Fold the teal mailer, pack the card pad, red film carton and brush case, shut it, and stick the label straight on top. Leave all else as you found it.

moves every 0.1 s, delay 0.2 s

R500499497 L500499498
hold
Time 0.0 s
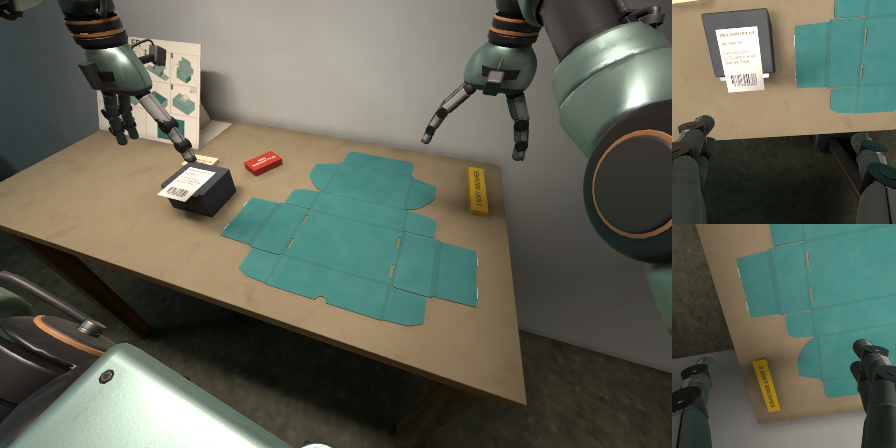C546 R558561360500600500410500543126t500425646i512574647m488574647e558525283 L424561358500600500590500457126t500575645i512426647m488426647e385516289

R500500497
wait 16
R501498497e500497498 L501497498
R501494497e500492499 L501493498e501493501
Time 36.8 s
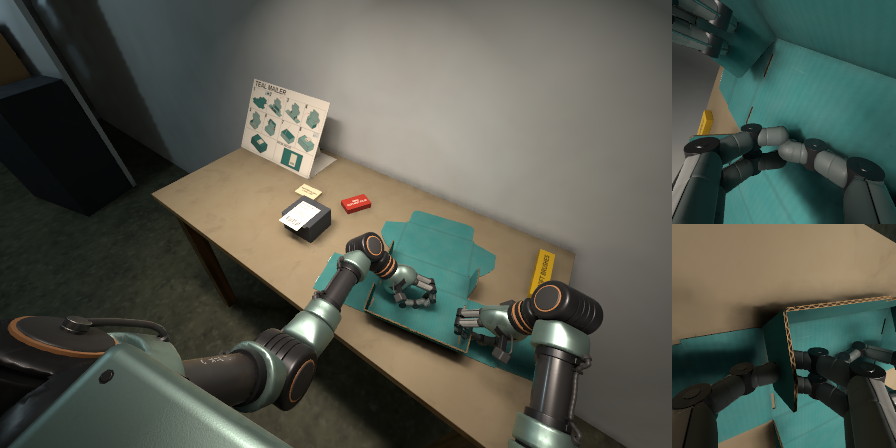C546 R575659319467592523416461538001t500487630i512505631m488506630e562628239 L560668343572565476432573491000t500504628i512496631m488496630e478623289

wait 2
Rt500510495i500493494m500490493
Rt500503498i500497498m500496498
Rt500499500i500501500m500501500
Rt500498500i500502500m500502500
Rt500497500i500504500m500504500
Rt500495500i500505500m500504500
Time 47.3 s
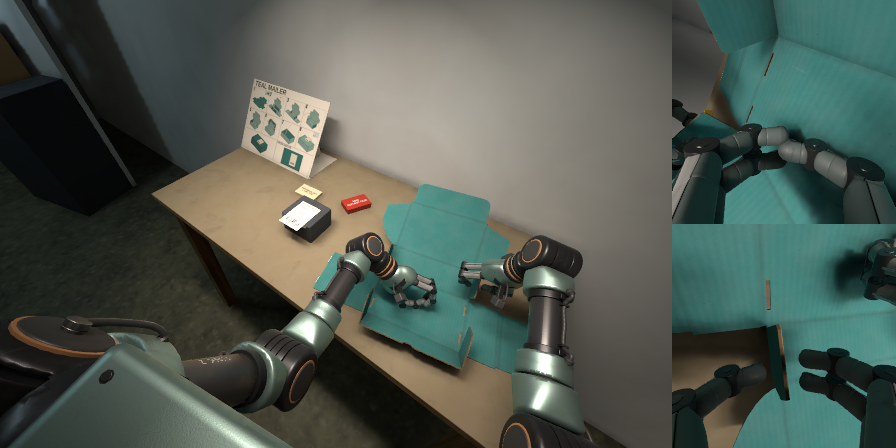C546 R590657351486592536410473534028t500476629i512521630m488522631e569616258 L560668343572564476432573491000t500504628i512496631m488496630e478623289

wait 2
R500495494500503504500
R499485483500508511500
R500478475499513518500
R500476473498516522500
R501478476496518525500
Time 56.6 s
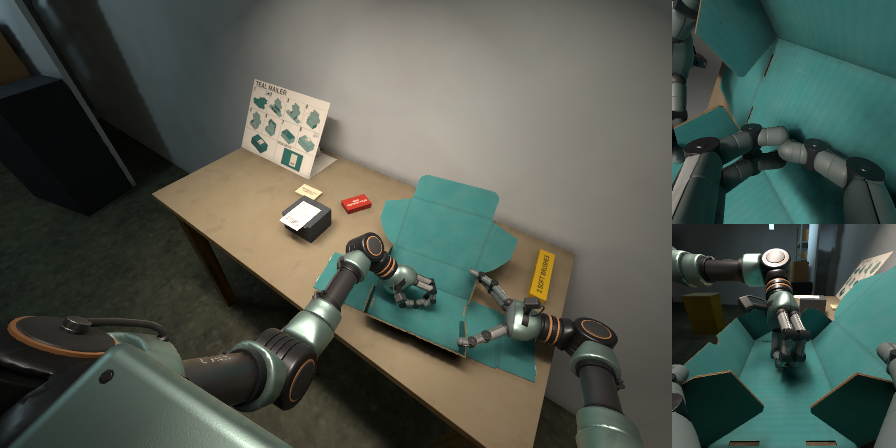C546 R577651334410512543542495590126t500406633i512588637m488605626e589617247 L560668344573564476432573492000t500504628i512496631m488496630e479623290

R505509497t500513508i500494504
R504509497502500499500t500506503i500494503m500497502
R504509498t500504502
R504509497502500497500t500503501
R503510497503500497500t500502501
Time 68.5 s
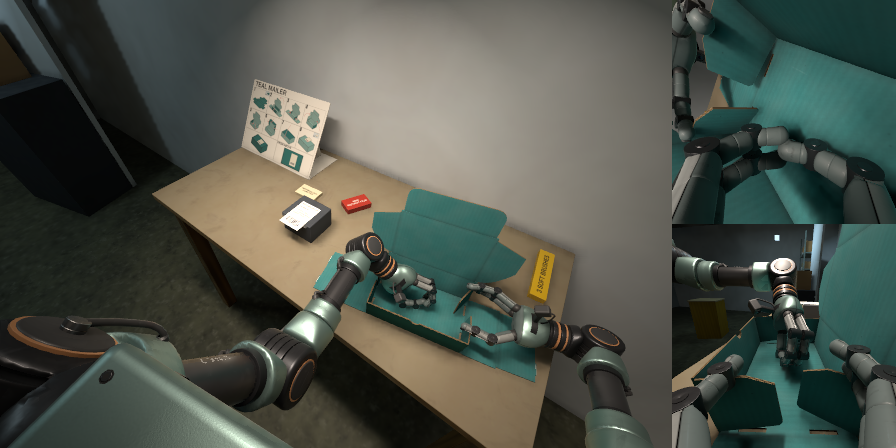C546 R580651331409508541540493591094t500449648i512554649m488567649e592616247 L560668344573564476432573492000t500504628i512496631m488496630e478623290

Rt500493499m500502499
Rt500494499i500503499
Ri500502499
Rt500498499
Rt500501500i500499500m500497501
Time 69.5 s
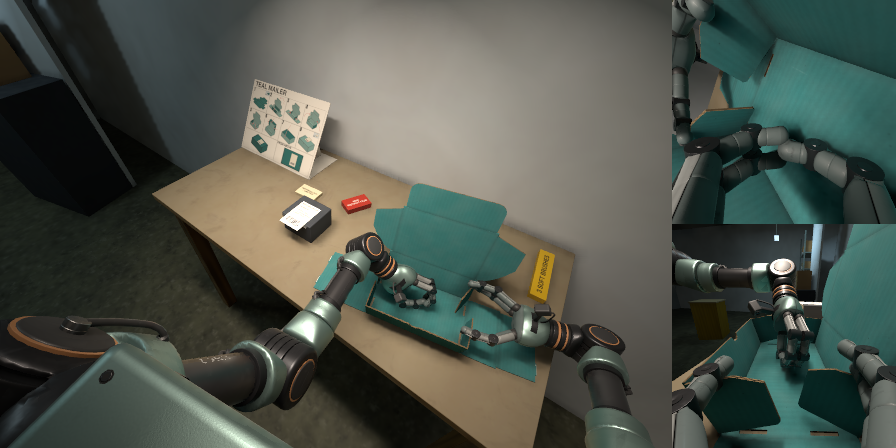C546 R580651331409508541540494591106t500442647i512558648m488572647e592616248 L560668344573564475432573492000t500504628i512496631m488496630e479623290

hold
Rt500499500i500501500m500497501
Rt500497500i500502500m500498501
Rt500495499i500503499m500499500
Rt500494499i500504499m500501500
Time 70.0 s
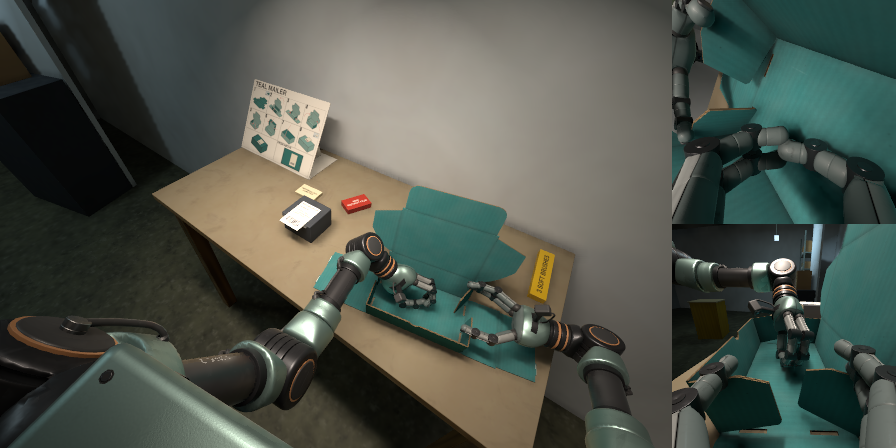C546 R580651331409508541540494591101t500445647i512557648m488570648e592616248 L560668344573564476432573492000t500504628i512496631m488496630e478623290

hold
Rt500495499i500503499m500501499
hold
hold
Rt500499500m500498501
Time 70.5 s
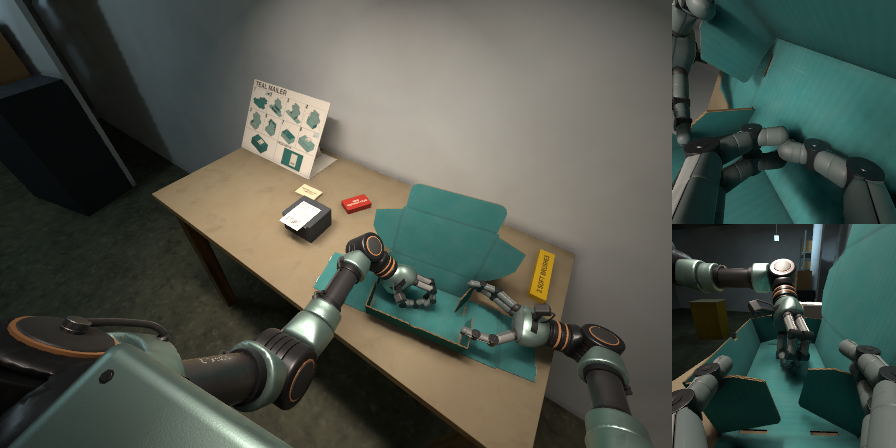C546 R580651331409508541540494591110t500440647i512561647m488573647e592616248 L560668344573564476433573492000t500504628i512496631m488496630e479623290

hold
Ri500499500
Rt500502500i500497501m500494502
Rt500505501i500495502m500492503
Rt500506501i500495501
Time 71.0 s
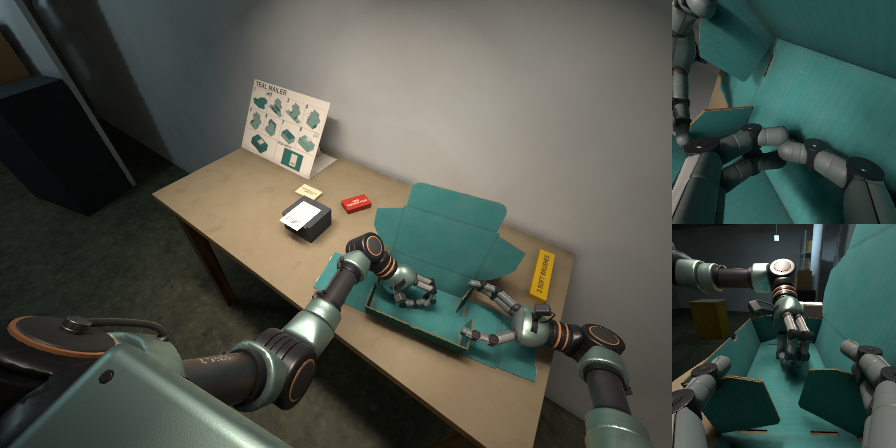C546 R580651331409508541540494591112t500439646i512561647m488574646e592616248 L560668344573564476432573492000t500504628i512496631m488496630e479623290

Rm500492503
Rt500504500
Rt500501500
Rt500499500i500501500m500497501
Ri500502500
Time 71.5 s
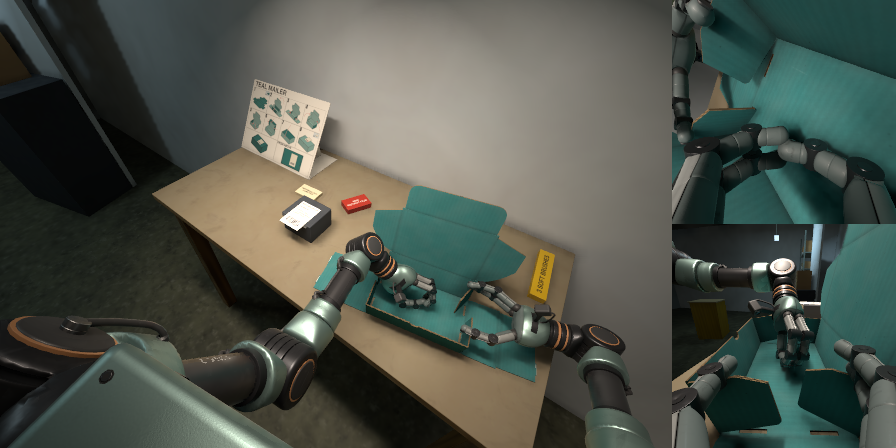C546 R580651331409508541540494591100t500446647i512556648m488570648e592616248 L560668344573564476432573492000t500504628i512496631m488496630e478623290

Rt500496500i500503500m500499500
Rt500495499i500504499m500501499
Rt500494499i500504499
Rt500494498m500502499
Rt500495499i500503500
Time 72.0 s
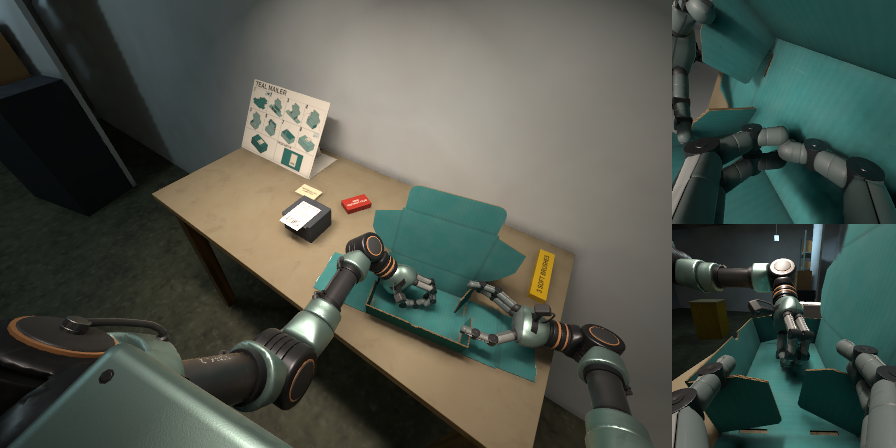C546 R580651331409508541540494591105t500443647i512559648m488571647e592616248 L560668344573564476432573492000t500504628i512496631m488496630e478623290

hold
Ri500501500
Rt500501500i500498500m500496501
Rt500506501i500495501m500493503
Rt500508501i500494501m500491503
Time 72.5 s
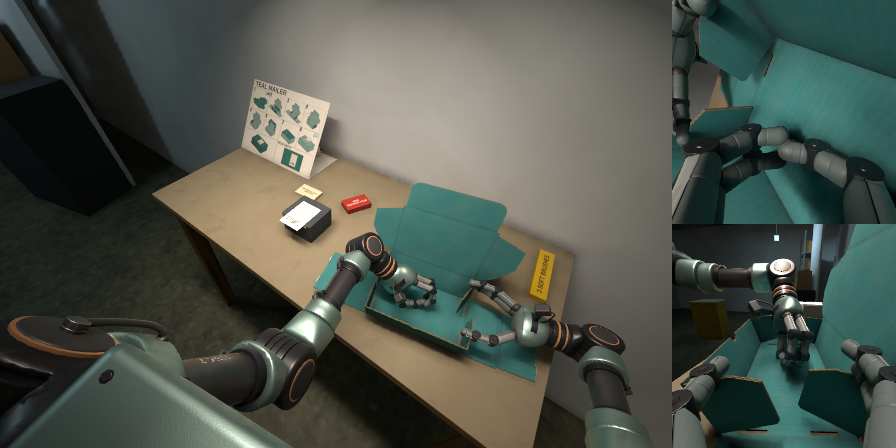C546 R580651331409508541540494591114t500438646i512562647m488574646e592616248 L560668344573564476433573492000t500504628i512496631m488496630e479623290

Ri500495501
Rt500505501
Rt500502501
Rt500499500m500497501
Rt500497500i500501500m500498501
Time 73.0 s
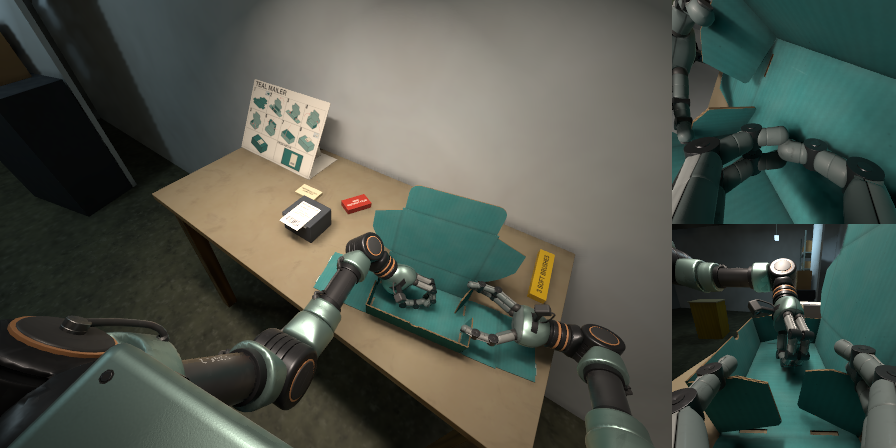C546 R580651331409508541540494591100t500445647i512556648m488569648e592616248 L560668344573564476432573492000t500504628i512496631m488496630e478623290

Rt500496499i500503499m500500501
Rt500495499i500504499m500501500
Rt500494499i500504499m500501500
Ri500504499
Rt500496500m500500499
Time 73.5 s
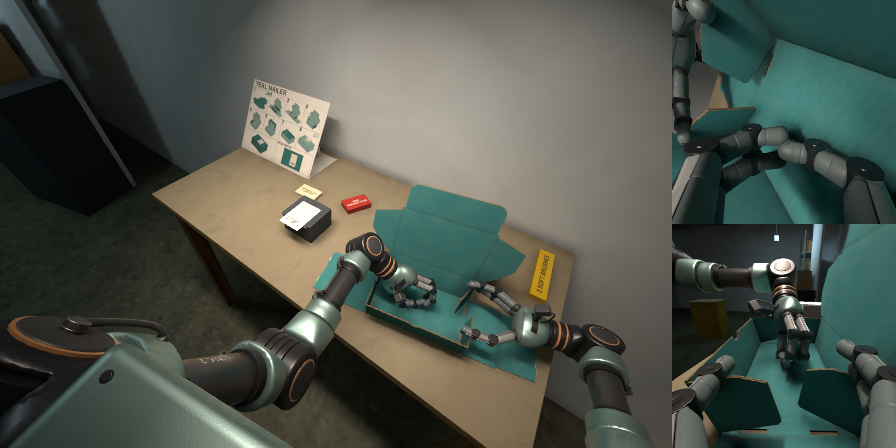C546 R580651331409508541540494591106t500442647i512559648m488571648e592616248 L560668344573564476433573492000t500504628i512496631m488496630e478623290

Rm500499500
Rt500500499i500499500m500497501
Rt500503500i500497501m500495502
Rt500505501i500496501m500493503
Rt500505501i500496501
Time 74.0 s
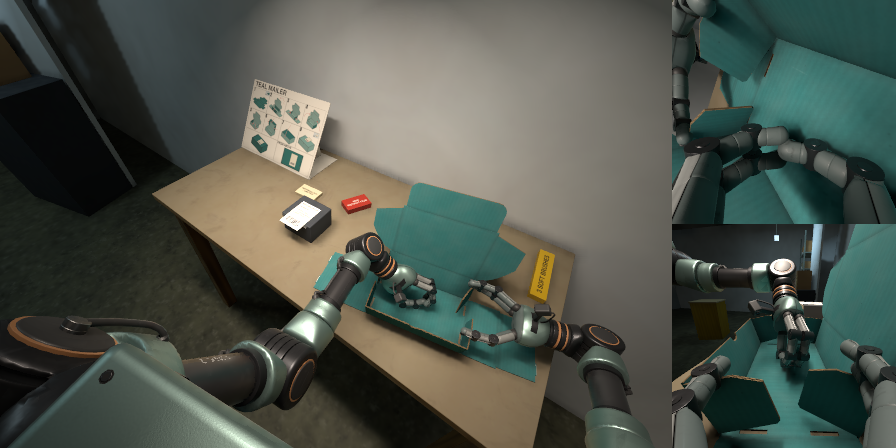C546 R580651331409508541540494591112t500439646i512561647m488574646e592616248 L560668344573564476433573492000t500504628i512496631m488496630e479623290

Rt500504501i500497501m500493503
Rt500503500i500497500
hold
Ri500499500
Rt500499500i500502500m500497501
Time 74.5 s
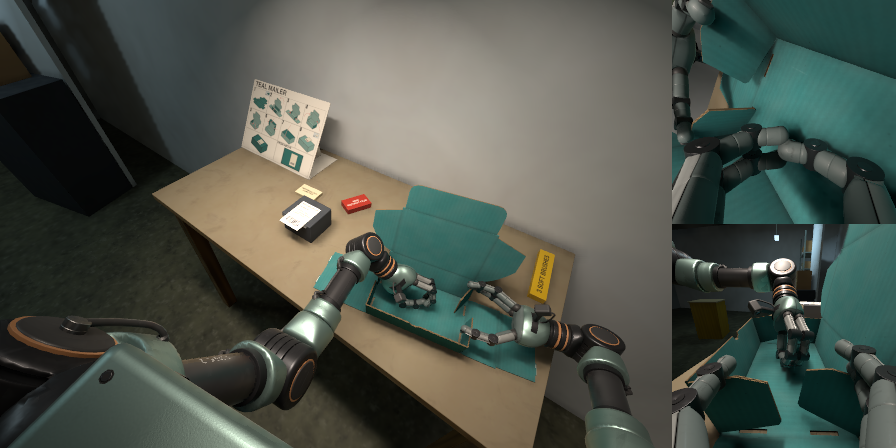C546 R580651331409508541540494591102t500445647i512556648m488570648e592616248 L560668344573564476432573492000t500504628i512496631m488496630e478623290

Rt500496500i500504500m500499500
Rt500495499i500504499m500500499
Rt500494499i500504499m500501499
Rt500495499i500503499m500501499
Rt500496499i500503499m500501500
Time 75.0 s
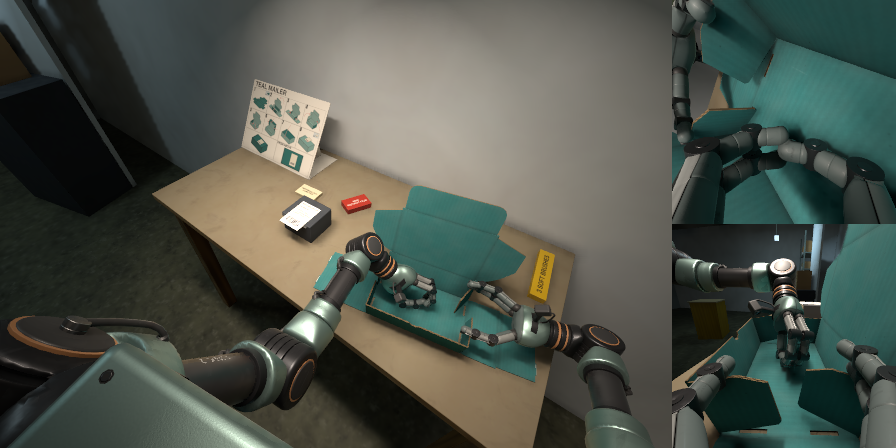C546 R580651331409508541540494591106t500442647i512559648m488571648e592616248 L560668344573564476432573492000t500504628i512496631m488496630e478623290

Rt500497499
hold
Rt500500501i500499500m500497501
Rt500503501i500497501m500494502
Rt500507501i500494501m500492503
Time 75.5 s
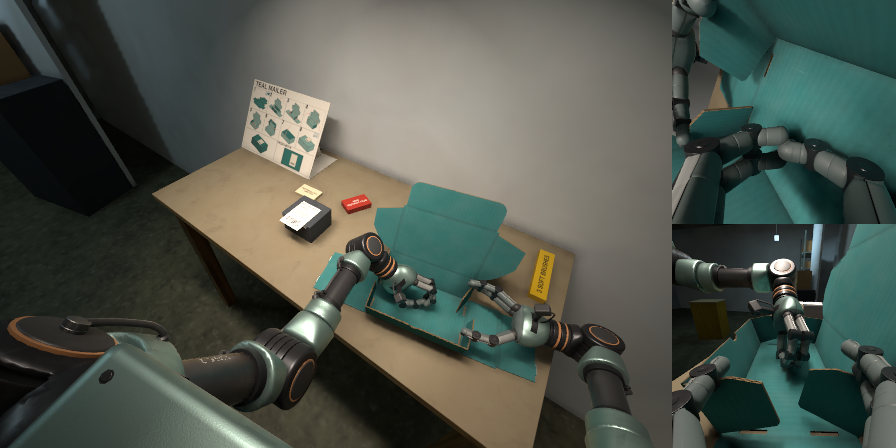C546 R580651331409508541540494591113t500438646i512562647m488575646e592616248 L560668344573564476433573492000t500504628i512496631m488496630e479623290

Rt500509501i500493501m500490503
Rt500506501i500495501m500491503
Ri500498501
Rt500499500i500501500m500496501
Rt500497500i500502500m500499501
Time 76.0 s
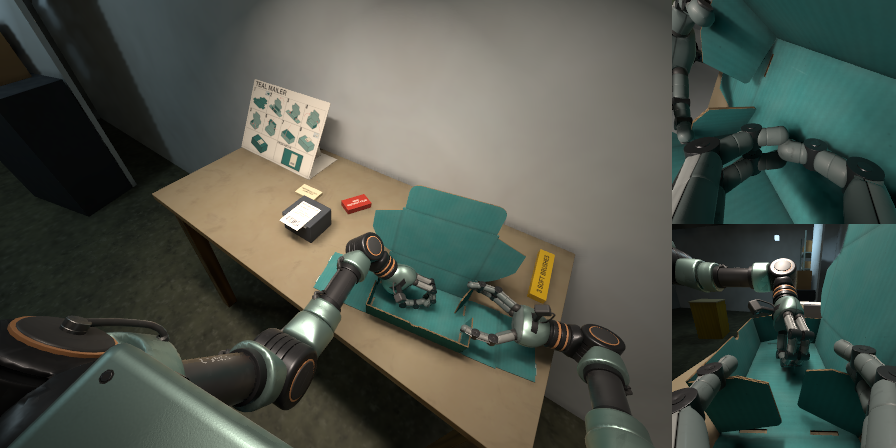C546 R580651331409508541540494591100t500446647i512555648m488569648e592616248 L560668344573564476432573492000t500504628i512496631m488496630e478623290

Rt500496499i500503499m500501500
Rt500495499i500504499
Rt500495499i500504500m500501500
Rt500495499i500504499
Ri500503500
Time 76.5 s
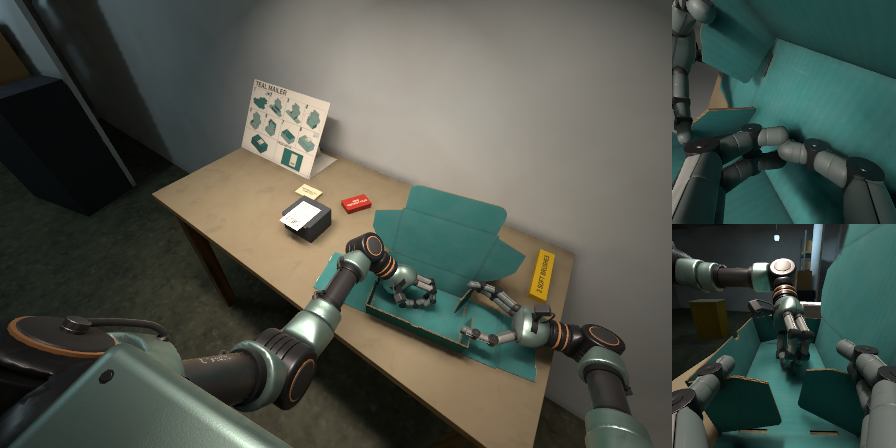C546 R580651331409508541540494591105t500442647i512559647m488571648e592616248 L560668344573564476433573492000t500504628i512496631m488496630e478623290

Rm500499500
Rt500509500i500489500m500497501
R501512499497502500500t500519500i500482500m500490503
R502514499498503500500t500527499i500476500m500483505
R503514499498504500500t500526498i500480499m500480505
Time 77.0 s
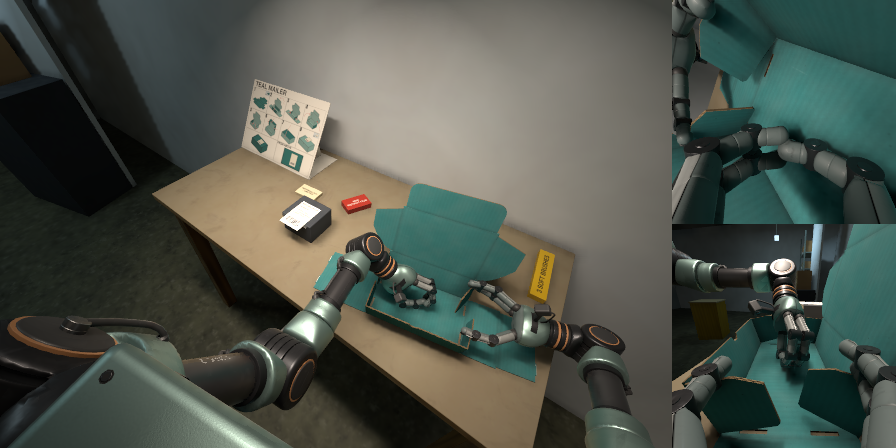C546 R580651331409508541540494591105t500443646i512557647m488573647e592616248 L560668344573564476433573492000t500504628i512496631m488496630e479623290

R503514499497504501500t500517498
Rm500490502
Rt500499500i500501500m500497499
Rt500493501i500507501m500501498
Rt500488501i500510501m500494496
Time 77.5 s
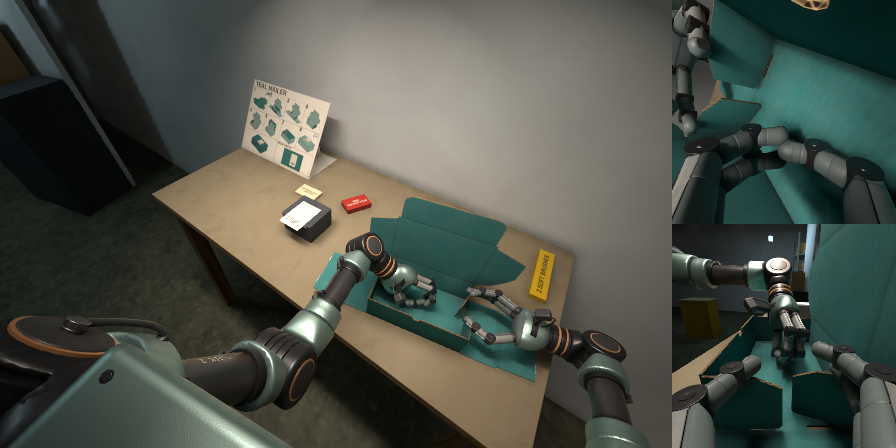C545 R581652331411507545545491589057t500470645i512534646m488554652e591618245 L560668344573564475433573492000t500504628i512496631m488496630e479623290

Rt500487501i500511501m500497497
Rt500487501i500509500m500500497
R500512499t500489500i500507499m500503498
Rt500490500i500506499m500505499
Rt500491499
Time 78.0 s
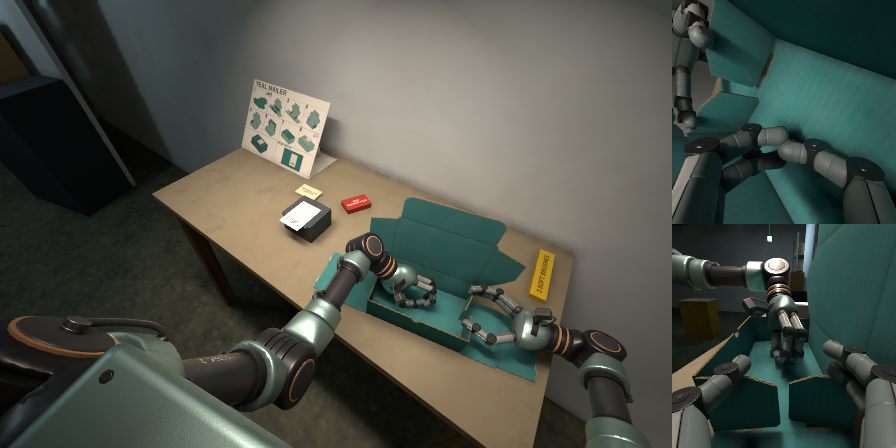C546 R581652331411507546545492589073t500458646i512547648m488550648e591617245 L560668344573564476433573492000t500504628i512496631m488496630e478623290

Rt500491500i500503500m500505500
Ri500502500
Ri500502500
Rt500494499m500504499
hold
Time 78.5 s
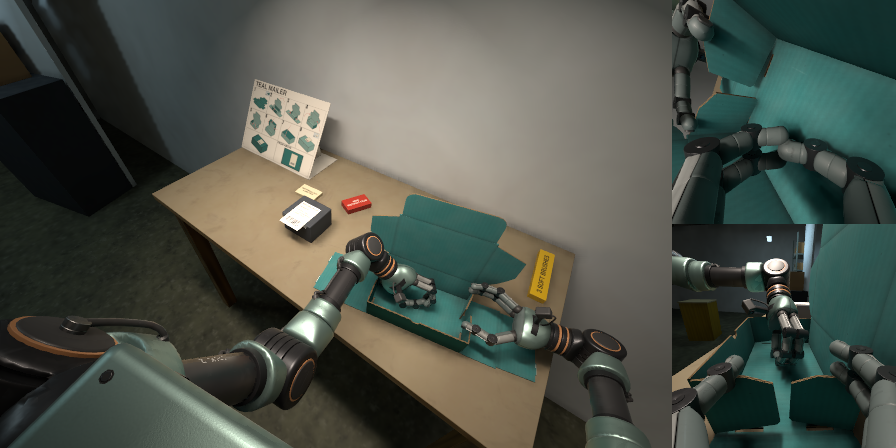C545 R581651331411507545545493589084t500452646i512552647m488554648e591617245 L560668344573564475433573492000t500504628i512496631m488496630e479623290

hold
Ri500501500
hold
Rt500495500
hold
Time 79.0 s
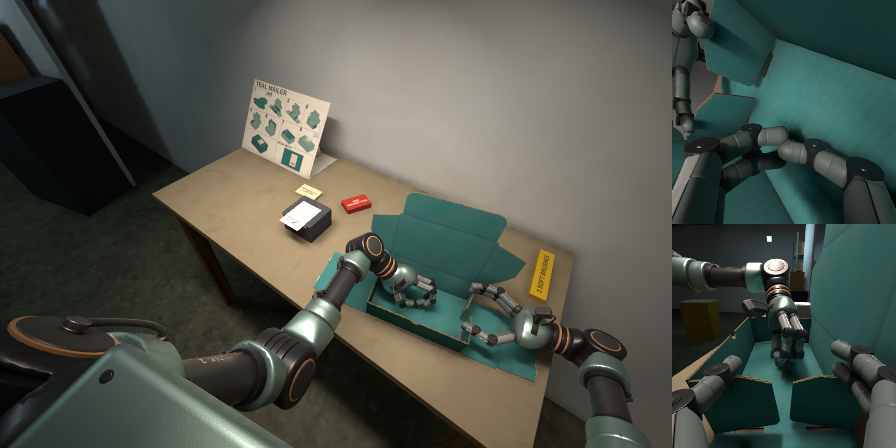C545 R581651331411507545545493589087t500450646i512553647m488555647e591617245 L560668344573564475433573492000t500504628i512496631m488496630e479623290

hold
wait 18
R501515499498501500500t500506500i500491500m500501500 L501509497498499496500t500503501i500501500m500501500
R501516500t500514499i500485500m500495501 L503503498t500510503i500493501m500493501
R502517500498502499500t500522498i500480499m500488501 L504497499498498497500t500518503i500483501m500483501
R501517499t500524496i500480498m500484501 L503491501499498498500t500524501i500478500m500478500
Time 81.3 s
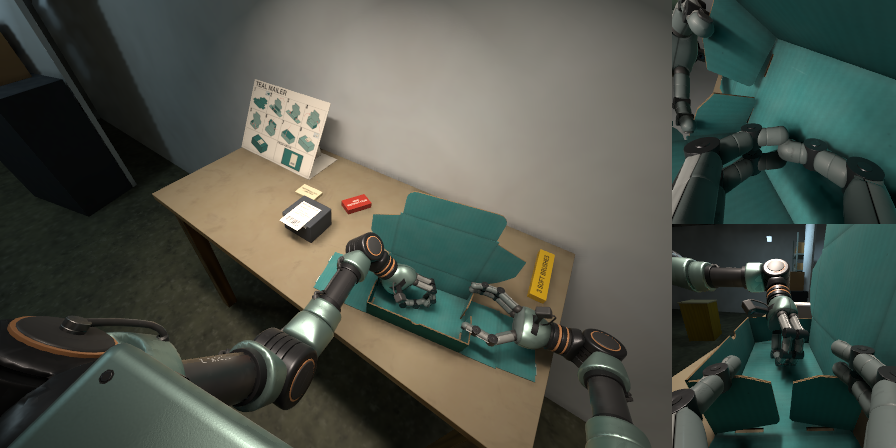C545 R581651332411507546545493589086t500450646i512552647m488555647e591617245 L560667344573564476433573492000t500504628i512496631m488496631e479623290

R501516498t500516497i500487498m500490500 L498480503t500522499i500478499m500483499
Rt500503499i500497500m500493499 L492471504t500521499i500485499m500485499
Rt500492502i500506501m500495499 L487467506500500500500t500509501
Rt500487502i500510501m500498499 L483468507501500502500t500503501
Rt500487502i500510501m500501500 L474472511504503505500t500498501
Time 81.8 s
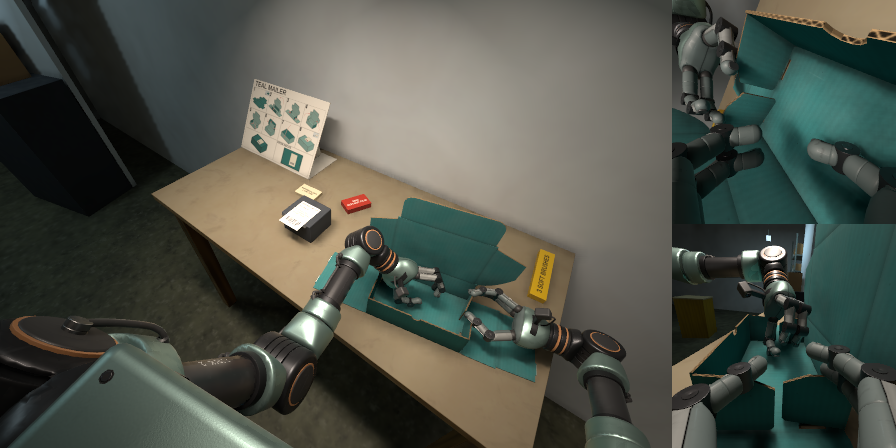C546 R581652332412507547546488588044t500475643i512529645m488543648e591617245 L560659344574563477434574490041t500531629i512472631m488474631e478623288

Rt500488501i500508500m500503499 L465476515508506509500t500498500
Rt500489501i500506500m500504500 L458481518510508511500t500498499
Rt500490501i500504500m500504500 L455486519509507512500t500499499
Rt500491500i500503500m500504500 L454492519505503514500
Rt500491500m500505500 L454495520502498516500
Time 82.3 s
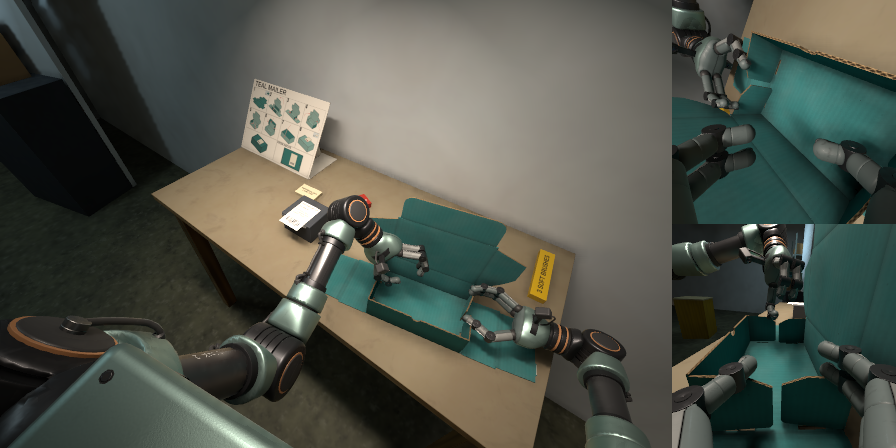C546 R581652332412507547546489588060t500465645i512541646m488543647e591617245 L544645350565573479425567502048t500534630i512468631m488468630e472623293

Ri500502500 L454501519497487518500
L455505519492476520500
L455509519491470520500
Rt500493500i500501500 L456512519492468520500
Rm500505500 L459518516494468519500
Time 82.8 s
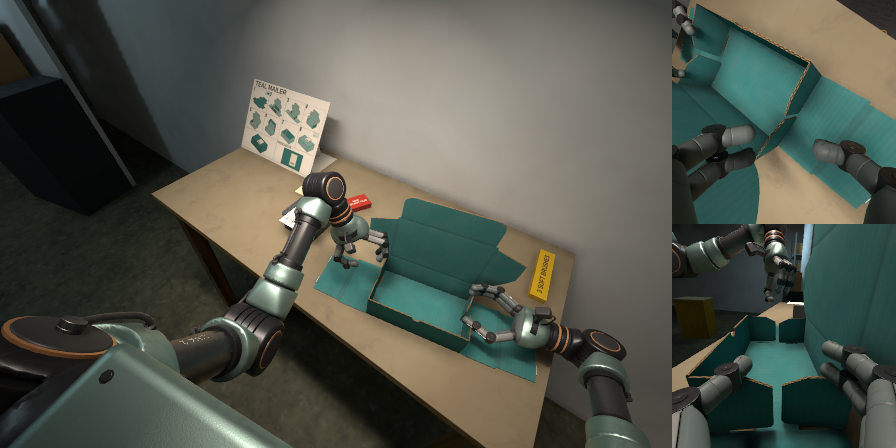C546 R581652332412507547546490588066t500461645i512544646m488544647e591617245 L518644359543589485410542489048t500533630i512468631m488468630e463621301

L462522516496467518500
L463528515498467517500
L465532515500467516500
Ri500501500 L467536513501467515500
L472537512502470514500
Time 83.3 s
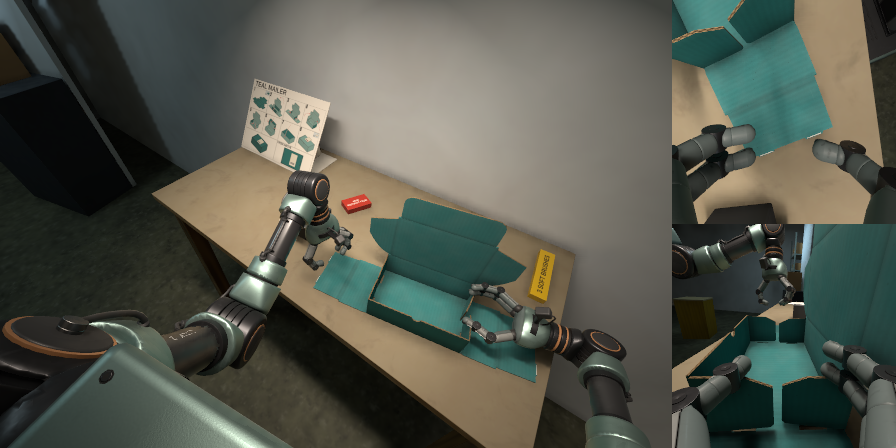C546 R581652332412507547546490588068t500460645i512545646m488544647e591617245 L495654368518598494425509434048t500533630i512468631m488468630e455621303

L485523507502482509500
L495510502
hold
hold
L502500501
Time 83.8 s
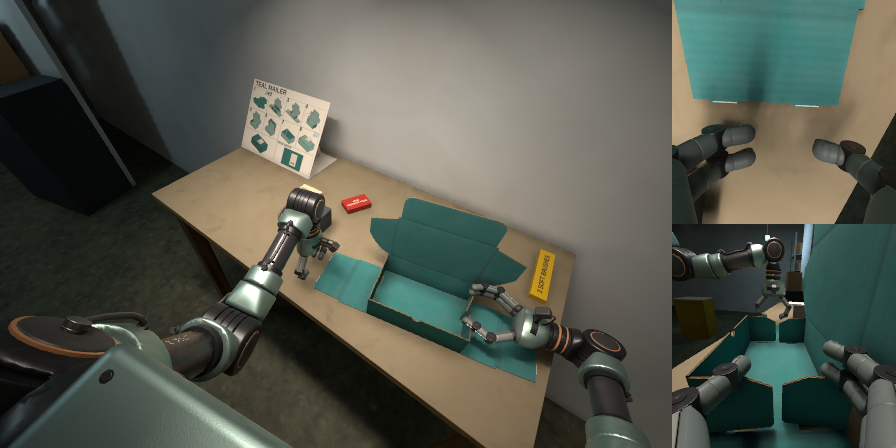C546 R581652332412507547546490588068t500459645i512545646m488544647e591617245 L483667372500600500457500410048t500533630i512468631m488468630e453623301

hold
L502503501
L503509501
L505514501
L505516501
L506512500500499500500
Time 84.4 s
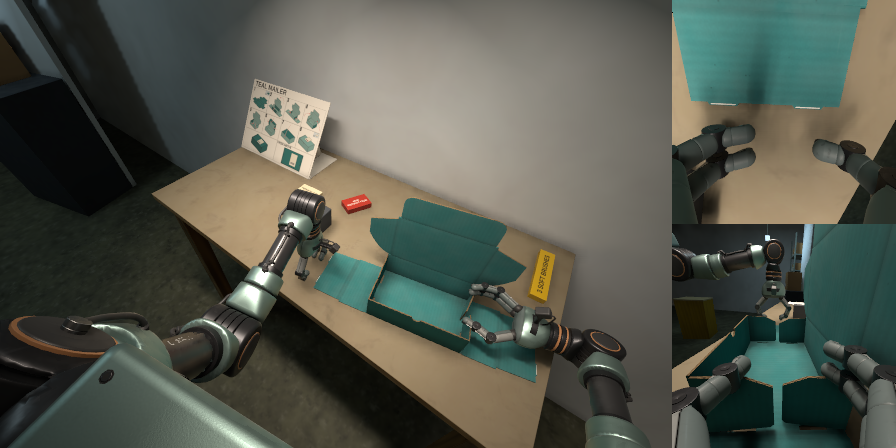C546 R581652332412507547546490588068t500459645i512545646m488544647e591617245 L483669373500600500457500410048t500533630i512468631m488468630e454623301

L507506499
L508502497
L509501497
L507501498
L505501499i500499501
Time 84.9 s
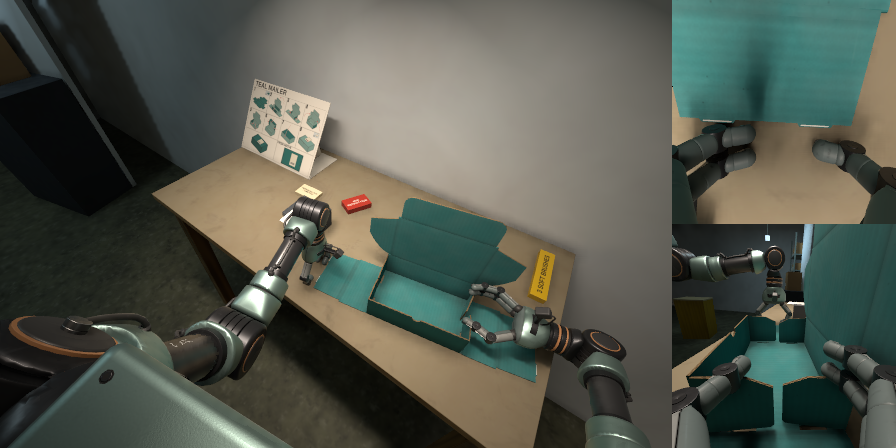C546 R581652332412507547546490588069t500459645i512545646m488544647e591617245 L486673372500600500458500409047t500533629i512468630m488468630e456623300

hold
hold
hold
R501517496 L505496499
R501518496 L505490498499501498500
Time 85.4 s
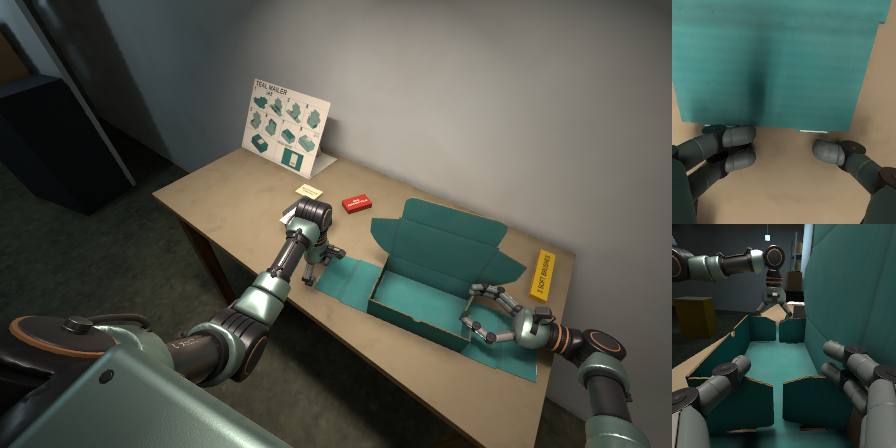C546 R581652332412507547546490588069t500459645i512545646m488544647e592617245 L487673372500600500458500409048t500533629i512469630m488468630e457623299

R501519496 L507487499497501490500i500499501
R501520495 L508487498497501481500i500499501
L510490497502495475500
R501520495 L512494496508489473500
L514495495510486471500i500498501
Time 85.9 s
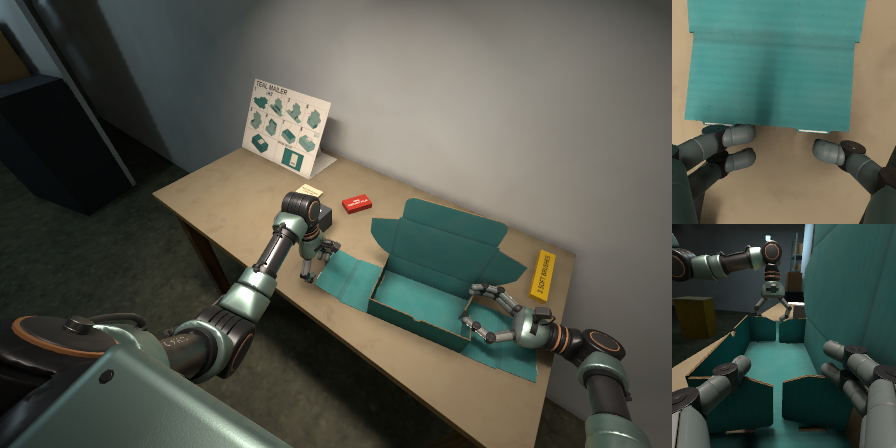C546 R582652333412507547546489588068t500459645i512545646m488544647e592616246 L489668371518598499459506409048t500533629i512469631m488468630e451623300

L514494495507487472500
L512495496493493477500i500497501
L511496498479501481500
L510496500472507485500
L510496500473509486500i500500502
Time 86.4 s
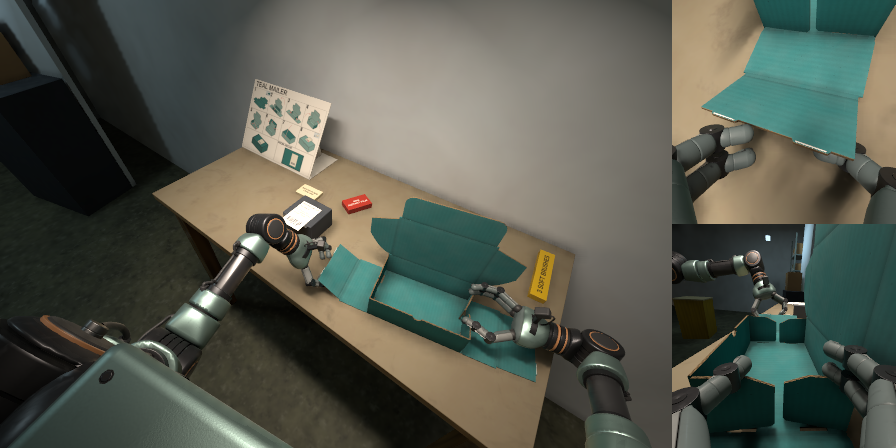C545 R582652333412507547546489588068t500460645i512545646m488545647e592616247 L494665369558581509486521403049t500534630i512467630m488468630e430625291

L510497501493511486500i500501500
L508500502514512485500i500502500
L507502502525511485500i500502499
L508502502527510486500
L511501500526510484500i500502499
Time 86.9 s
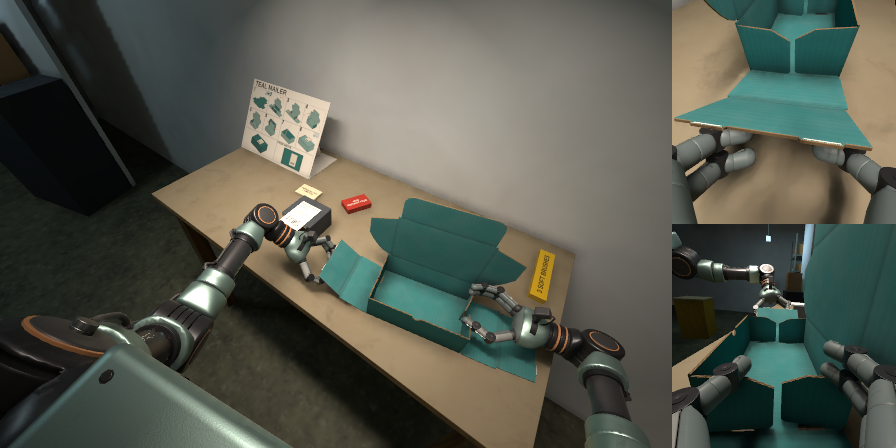C546 R581652333412507547546489588068t500460645i512545646m488544647e592617246 L497663368577563486470516406049t500533630i512466631m488468630e432620301

L513500498525510482500
L516498497524510480500
L518495496522509481500
L520491495516508485500
L522488494510507490500
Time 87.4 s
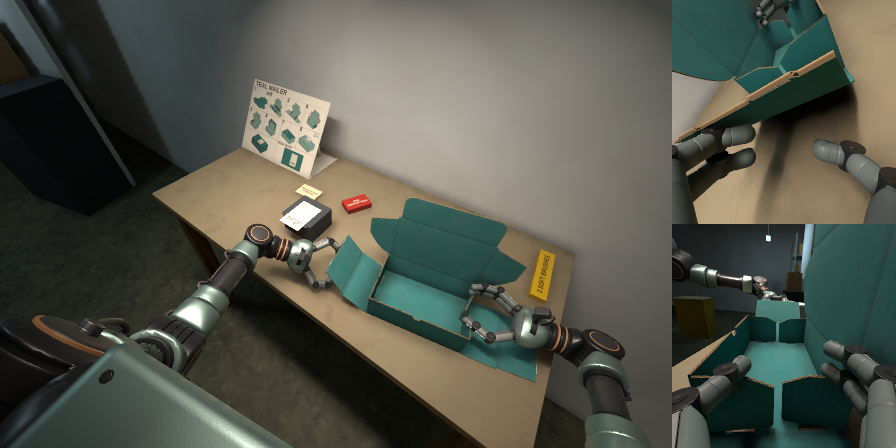C546 R582652333412507547546489588068t500460645i512545646m488544647e592616246 L504662367592539495469565431048t500533629i512468630m488468630e430623295

L523486494509506497500
L524487494513505503500
L525489493518504509500
L527491493522503514500i500500501
L528493493525503518500
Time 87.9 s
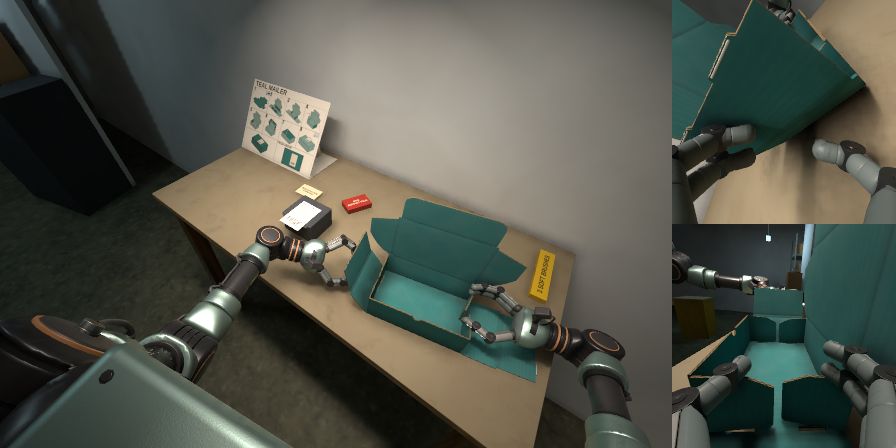C546 R582652333412507547546489588068t500460645i512545646m488544647e592616246 L514655363594532493468582452048t500533629i512469630m488468630e435625294

L530496492526503520500
L529498490526504521500i500500501
L526500489525506521500i500499501
L521503490523510522500i500498501
L518509490520515521500i500498502
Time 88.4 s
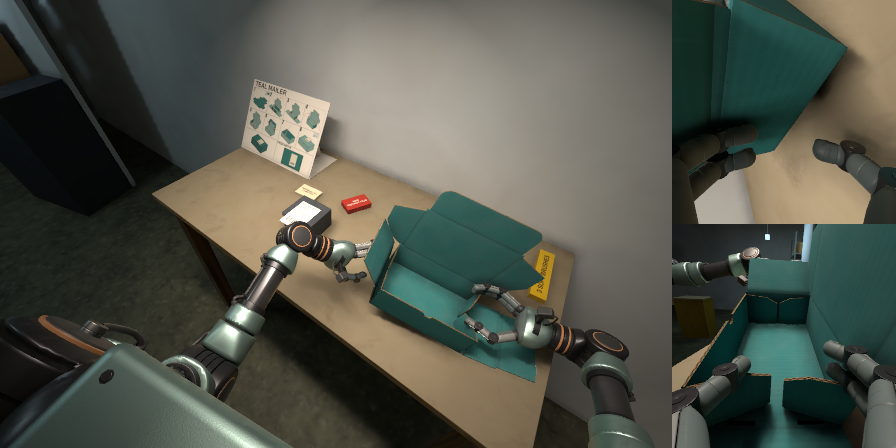C546 R583652332412508547546490588071t500459645i512545646m488549646e592616246 L526652359579560509440580493047t500533629i512470630m488468630e445630285

R493518498 L518511491519520515500
R494517498 L521513491519523508500i500489505
L522511492520524504500i500484507
R495518499t500501501 L520510493519523503500i500481507m500496502
Ri500499500m500494501 L516508495513514503500i500480507m500494502
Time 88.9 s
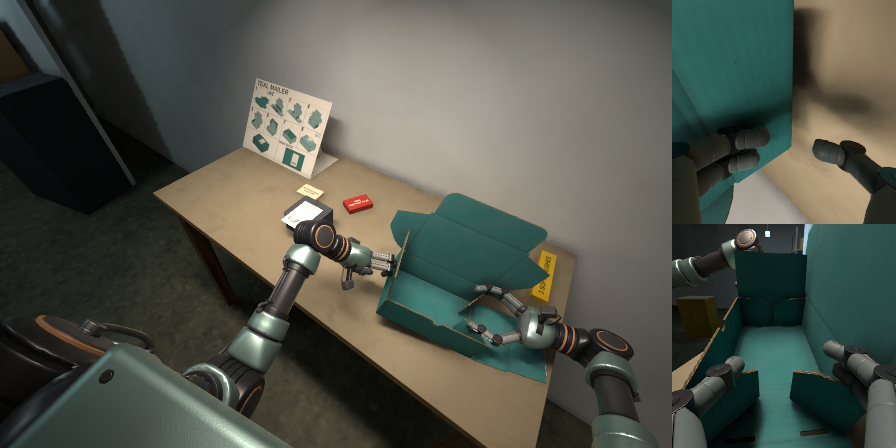C546 R584651332412510546546492589080t500453645i512545646m488555646e594616245 L531652357571570510433562540040t500533629i512479627m488472629e458631282

Li500480505m500492503
Rm500497500 L510505497502500504500i500483504m500492503
Rt500504500i500498500m500495500 Li500488502
Rt500507500i500495500m500492501 L507505500i500493502
Rt500506500i500496500 Li500496501m500499500
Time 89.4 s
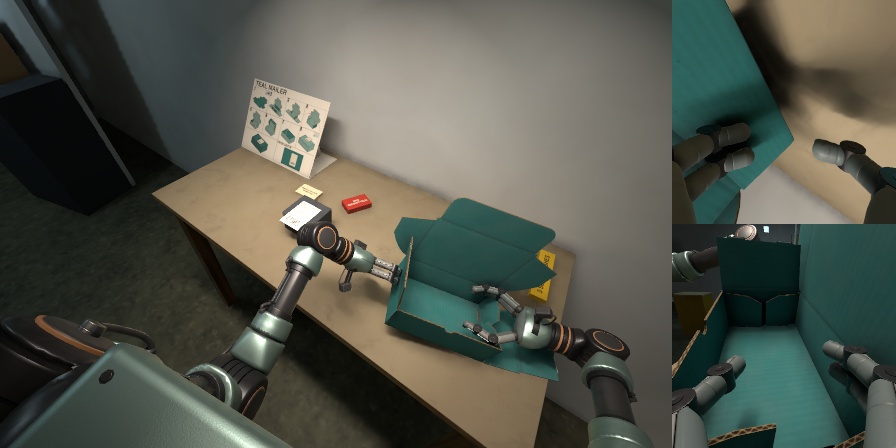C546 R582653332413512547546491588077t500454645i512545646m488551646e592617244 L533653355572569507442555560052t500533629i512462633m488466632e458631282

Rt500503500i500498500m500494501 Li500499501m500501500
Rt500499500i500501500m500496501 Li500501500m500501499
Rt500497500i500502500m500497501 Li500502500m500502499
Rt500496500i500503500m500498501 Li500503500m500502499
Li500503500
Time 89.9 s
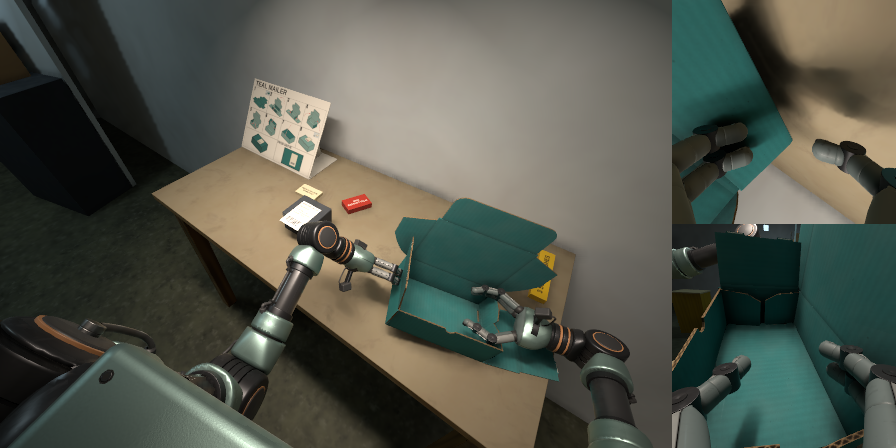C546 R582653332413512548547489588070t500459645i512542646m488549646e592618244 L533653355572569507442554561052t500533630i512461632m488466631e459630282

Ri500502500m500498500 Li500504501m500501500
Rt500498500 Li500504501
Li500504501
Ri500501500 Li500503500
Li500503500
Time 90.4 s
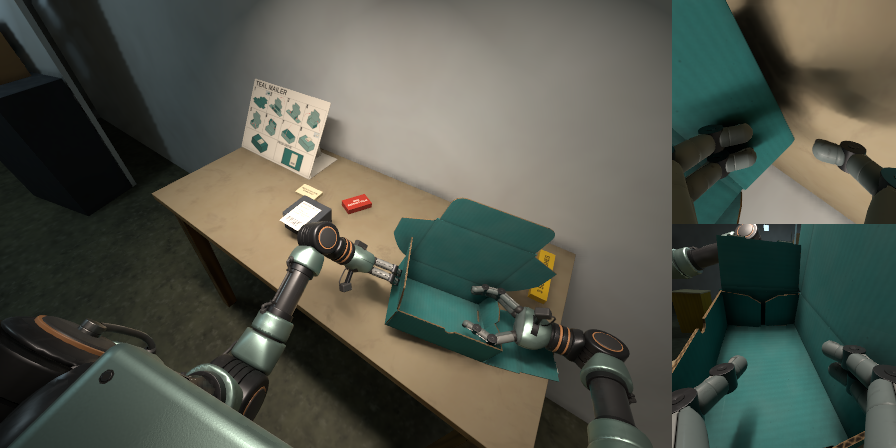C546 R582653332413512548547489588075t500455645i512544647m488551646e592618244 L533653355572569507442554561048t500533629i512466631m488469631e459631281

Rt500499500
hold
Ri500501500 L505505499496498502500m500498501
R498511497m500497501 L504506495485497503500m500497501
R498512497 L503507491476496504500
R497513497 L502506488471495505500
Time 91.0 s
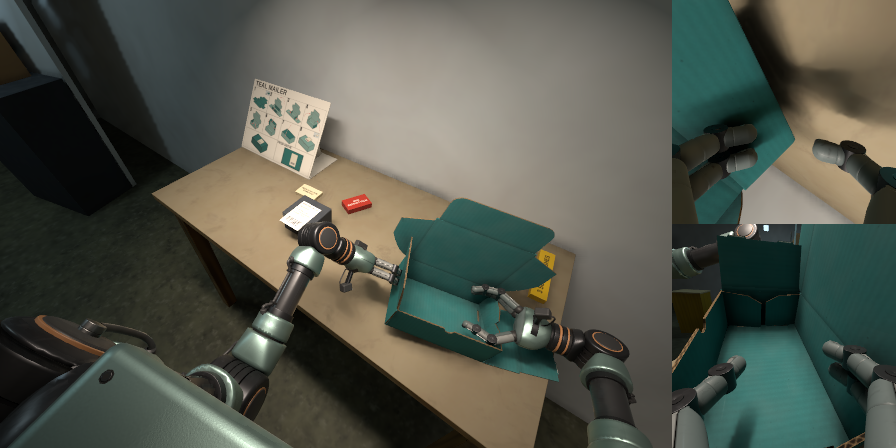C546 R582653332413512548547489588077t500454646i512545647m488551646e592618244 L533653355572569506442555559046t500533629i512470631m488470630e459631282

R497514497 L502505487470495506500i500498500
Rt500504500i500497500m500494501 L502503487470494507500m500497502
L502501487470494507500i500498500
L502500488469494507500i500498500
Rt500501500i500499500m500495501 L502499488469493507500i500499500
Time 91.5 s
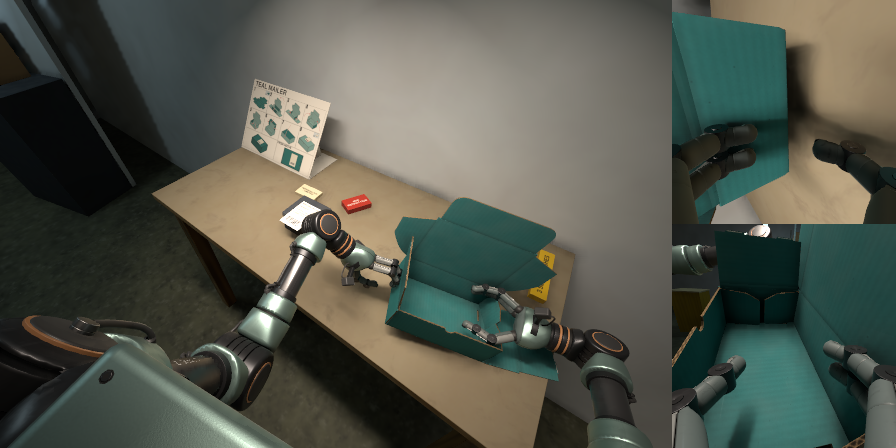C546 R583653332413512548547489587077t500454645i512545647m488551646e592618244 L533654349569569478435572523047t500533629i512469631m488468630e460627291

Rt500499500i500501500m500496501 L503497488470492508500m500499501
Rt500498500m500497501 L503495489471492509500
Rt500498500i500502500 L503494490472491510500
Rt500498500 L504492491472490511500
Rt500498500m500497501 L505491492473489513500m500500501
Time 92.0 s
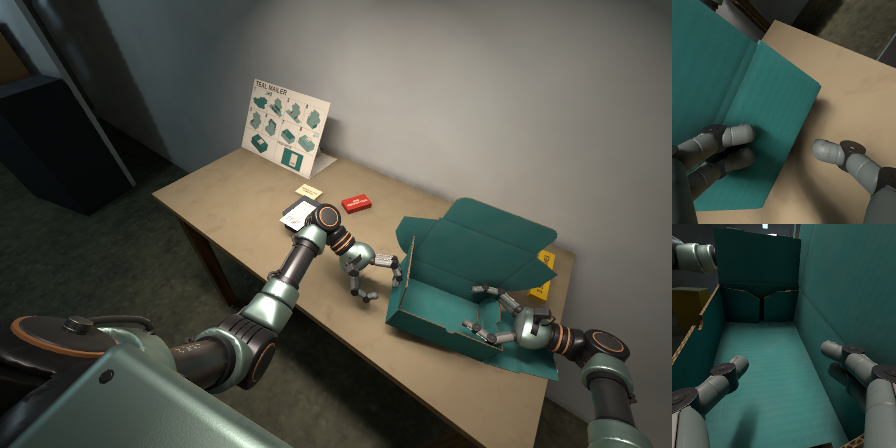C546 R583653332414513549547489587074t500456645i512543647m488551646e592618244 L532651342567557453428566477048t500533630i512468631m488467631e461624297

L505490493475488514500i500499500
Ri500501500 L506490494476488516500i500498500m500501501
L506490495476488516500
L507489497476487516500i500497501m500501500
L507490498479489515500i500496501
